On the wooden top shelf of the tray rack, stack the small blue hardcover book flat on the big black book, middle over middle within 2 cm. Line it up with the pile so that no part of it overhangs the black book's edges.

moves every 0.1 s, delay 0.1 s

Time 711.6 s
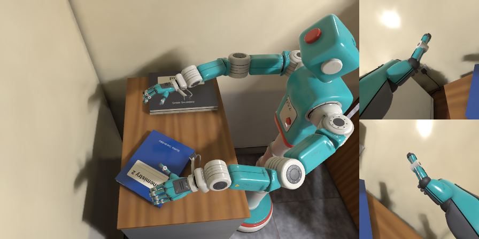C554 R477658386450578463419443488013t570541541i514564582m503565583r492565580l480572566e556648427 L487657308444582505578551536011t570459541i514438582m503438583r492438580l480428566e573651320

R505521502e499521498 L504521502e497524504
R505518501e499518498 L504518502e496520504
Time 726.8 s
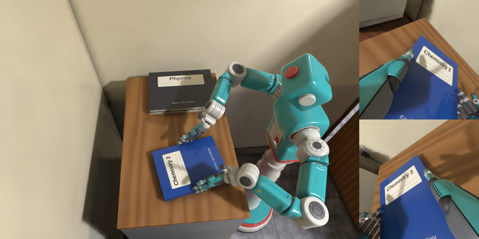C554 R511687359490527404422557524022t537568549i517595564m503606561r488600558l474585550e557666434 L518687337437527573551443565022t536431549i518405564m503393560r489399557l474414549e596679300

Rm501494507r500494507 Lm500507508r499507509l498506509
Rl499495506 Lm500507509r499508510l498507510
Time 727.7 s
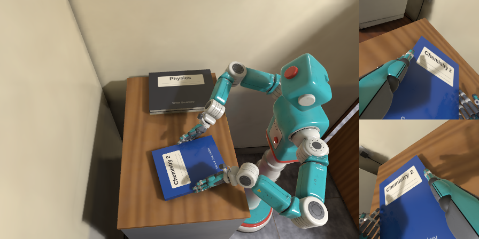C554 R511687360490528405422557525022t537568549i517595564m502605562r487600559l473585551e557666435 L518687337437528572550443565021t536431549i518405564m502396562r487401560l472416552e596679300

R507485510496499500500m502489512r502489512l501489512 L501484524503504502500m502511512l502513512
R508483513496500500500m503489512r503489513l501488512 L501482527m503511512r502514514l502512512
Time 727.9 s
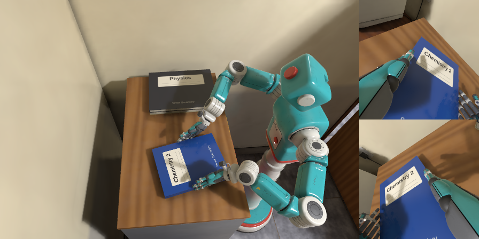C554 R511685362490528405422557525022t537568549i517595564m501605562r486599559l472584551e557665437 L518685339437528573550443565021t536431549i518405564m501396563r486401560l472416552e595679301

R507482516m503488513r503488513 L500482531504504501500m503512512r502514514l503513512
R506482520497499499500m504488513l501487513 L500482535m503512512
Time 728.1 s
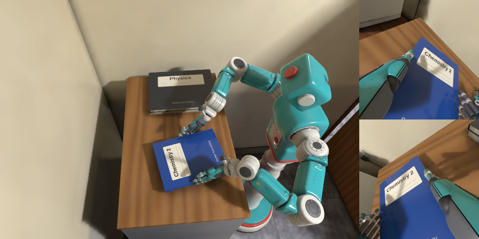C554 R511682366488528405422557526022t537568549i517595564m501605563r487599559l472584552e559664441 L518682342438528573551443565021t536431549i518405564m501396564r487402561l472417553e593678302

R506483524496500499500m504487513r503486514l502487513 L499483539503504502500r502514514l503513512
R506484527496500500500m504486514r503486514 L499483543503505502500m503512513r502515514
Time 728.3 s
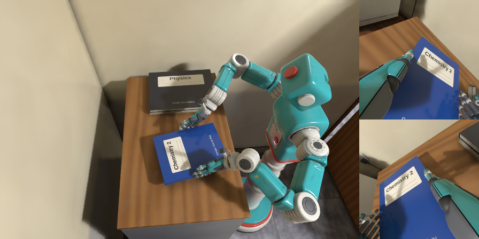C554 R512679372487528405423557528022t537568549i517595564m502604563r487599560l472583552e560663445 L518679348439528574551443564020t536431549i518405564m502397564r487402561l473417554e589677304

R506486530496500500500m503485514r503485514 L498485546m503513513r502516514l502514512
R505488532496500500500m503485514r503484515l502487512 L498488549504505501500r502516514e471492526
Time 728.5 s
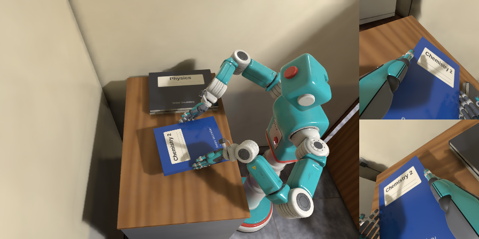C554 R512676379485528405423557529021t537568549i517595564m502604564r488598561l473583553e563662450 L518676354440528575553444563020t536431549i518405564m502397565r488402562l473417554e585675306

R503491534496500500500l501486513 L497492552504506502500l502514512e473492527
R502495537496500500500m503484515r503483515 L496495554504506502500l502514512
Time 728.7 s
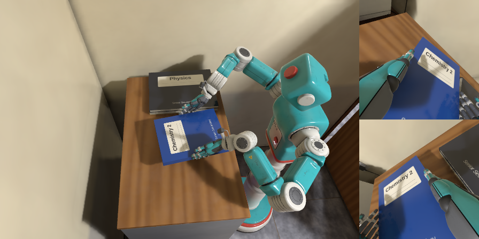C554 R512674388483528406424557531021t537568549i517595564m503603564r488598561l473583553e566663456 L517674362441528576553443563020t536431549i518405564m503397566r489403563l473418554e580673311

R501497538496500500500 L495497556504506501500r501516514l502513512
R501498538496500500500m503483515l501486512 L495498557504506501500
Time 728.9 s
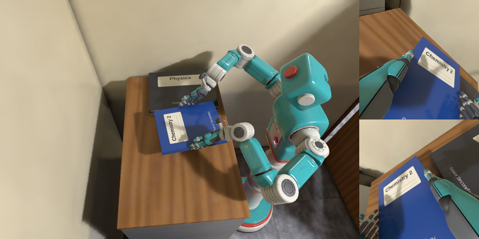C554 R511673397481528406424557532021t537568549i517595564m503603565r488598562l473583554e569664461 L516673372443528577555444561020t536431549i518405564m503397566r489403563l474418555e575671316

R501498538496500500500r502482515 L495498557504506502500r501517514l501514512
R501498537496501500500 L495498556504506502500
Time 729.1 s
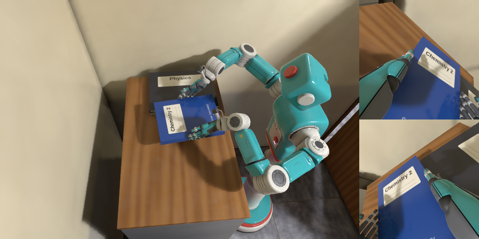C554 R510673407479529406425557534021t537568549i517595564m503603566r488597563l473582555e573667466 L515673382445529578556443560020t536431549i518405564m503397566r489403562l474417554e570670323

R501499536496501500500m502483514r502482515l501486512 L495498555504506501500l501516513e484497545
R501498536496500500500l501485512e510505508 L496498555504506501500m501513512r501518514l501515513e488497546
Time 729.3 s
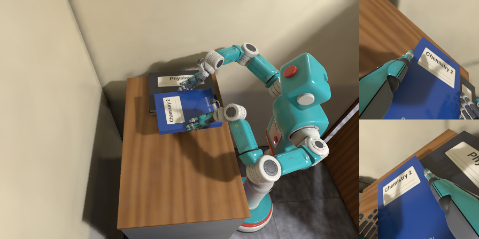C554 R510673418477529407426557536021t537568549i517595564m503602566r489597563l473582555e577669470 L514673392446529579558444559020t536431549i518405564m503397566r489403563l474418555e566669331

R500498535496500500500m502483514r502481515 L496498554505506501500r501518514e491499547
R500498533495500500500m502483514l501486511 L497500553505506501500r501518514l501516513e495500546
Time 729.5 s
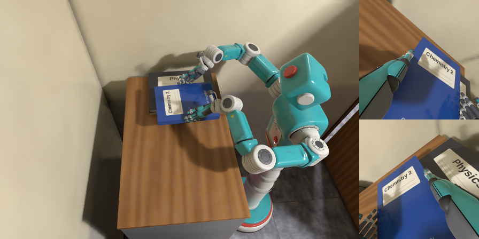C554 R509673428475529408427557538020t537568549i517595564m503602567r489596564l473581556e580670472 L512673402448529581559444558020t536431549i518405564m503398566r489403563l473418555e564668339

R500500530495500500500 L497501550505506501500m501513511r501518514l501515512e499498545
R499503525m502483514 L497503545e502499543
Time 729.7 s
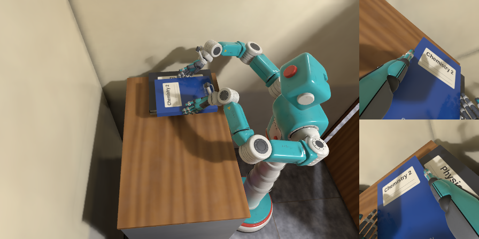C554 R508673437472529408428557539020t537568549i517595564m503602567r488596564l473581556e582671474 L511673411450529582560444557020t536431549i518405564m503398567r489404563l473418555e563667348

R499505519496499501500l501486511 L497504540505505501500m501514511r501518515e504504539
R499505513 L498506534505505501500r501519515l502516512e504507536
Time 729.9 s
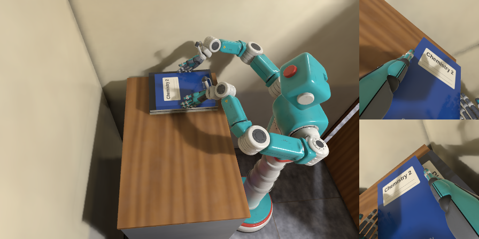C554 R508674446471528409429557541020t537568549i517595564m503602567r489596564l473581556e583672474 L510674419452529583561444556019t536431549i518405564m503399567r488404564l473418556e563666355

R500505508496498500500r502481514 L500506529m502514512r501518515
R500504502 L501504523505504501500m502515512l502516512
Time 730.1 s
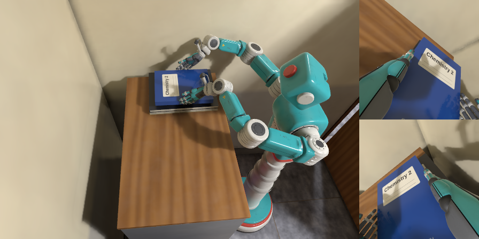C554 R507676452469528409429556542020t537568549i517595564m503602567r489596564l473581556e583672474 L508675425453529583562444555019t536431549i518405564m503399567r488404564l473419556e563666361

R500502497m501482514 L502503518r501518514
L503501513r501517513
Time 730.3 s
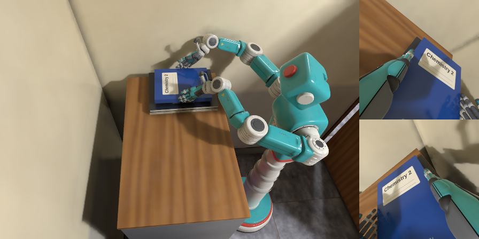C554 R507677455469529409429557542020t537568549i517595564m503602567r489596564l473581556e583673474 L507677428453529584563444554019t536431549i518405564m503399567r488404564l473419556e564667365

hold
Rl502486510 Lm501515512
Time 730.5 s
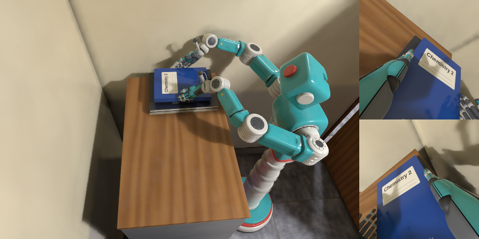C554 R506678456469529409429557542020t537568549i517595564m503601567r488596564l473581557e583673474 L507677429454529584563444554019t536431549i518405564m503400568r488404565l473419556e565667367

R503497487l502487510 Lr501518513
hold
hold
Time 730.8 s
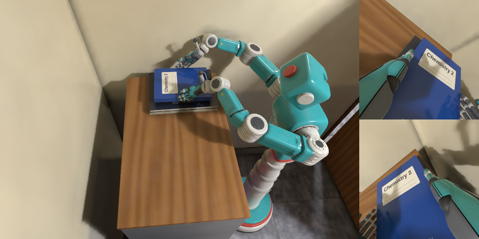C554 R506678456469529410429557543020t537568549i517595564m503601567r488595564l473580557e583673474 L507677429453529584563444554019t536431549i518405564m503400568r488405565l473419556e565667367

R502499485 L505501507l502516512
R501501484 L506503505505502501500
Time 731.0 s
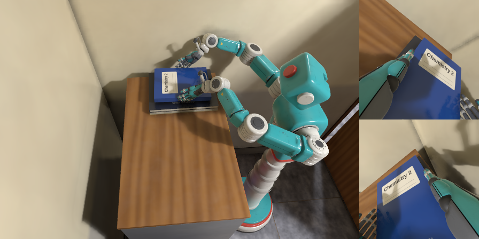C554 R506678456469529410429557542020t537568549i517595564m503601567r488595564l473580557e583673474 L507677429453529584563444554019t536431549i518405564m503400568r488405564l473419556e565667367

R501502484495495500500 L506504504
R502502486 L506503504505502500500r502518514
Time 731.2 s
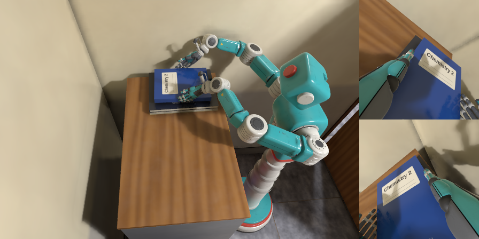C554 R506678456469529410429557542020t537568549i517595564m503601568r488595565l473580557e583673474 L507678429453529583563444554019t536431549i518405564m503400568r488405565l473419556e564668366

R502502488 L505502505r502517513
R503500490l502488509 L504501507m501514512
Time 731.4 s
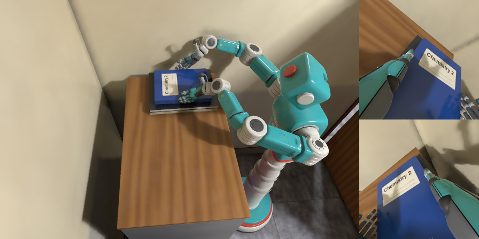C554 R506679456470529409429557541020t537568549i517595564m503601568r488595565l473580557e583673474 L508679428452529583562444555019t536431549i518405564m503400568r488405565l473420557e564668365

L504500507
Lm501512511r501516512l502514510
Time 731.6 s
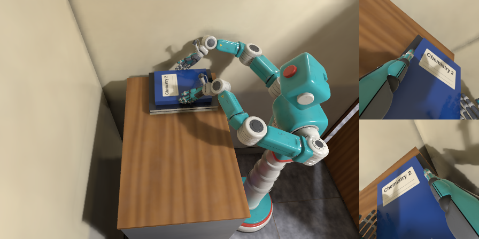C554 R506680456470528409429557541020t537568549i517595564m503600568r488595565l474580558e583674474 L508679428453529583562444555019t536431549i518405564m503401569r488406566l473420558e564668364

R502498488r502484513l501489508 Lm502511510
Lm502512510r501515512
